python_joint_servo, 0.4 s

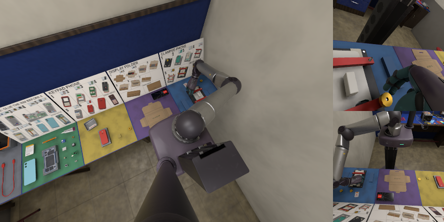R joints 71 102 67 63 112 -95 35, 392 -280 57, -1 2 -100, -72 69 2, 39, tips 16 20 124, 24 74 125, 7 74 126, -10 41 63, -22 39 58. Torso joints 874. Base. Camera -6 129 932, 33 -14 -93, -39 -92 0
arm.servo_j([1.238, 1.779, 1.167, 1.108, 1.961, -1.658, 0.603])
arm.gripper.move(0.039)
arm.move_thumb(0.016, 0.020, 0.124)
arm.move_index(0.024, 0.074, 0.125)
arm.move_middle(0.007, 0.074, 0.126)
arm.move_ring(-0.010, 0.041, 0.063)
arm.move_little(-0.022, 0.039, 0.058)
torso.move(0.874)
base.move(0.000, 0.000, 0.000)

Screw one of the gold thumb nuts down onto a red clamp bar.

arm.servo_j([1.093, 1.672, 0.998, 1.359, 1.576, -1.673, -0.006])
arm.move_thumb(0.016, 0.019, 0.124)
arm.move_index(0.024, 0.075, 0.125)
arm.move_ring(-0.010, 0.041, 0.065)
arm.move_little(-0.021, 0.039, 0.060)
torso.move(0.876)
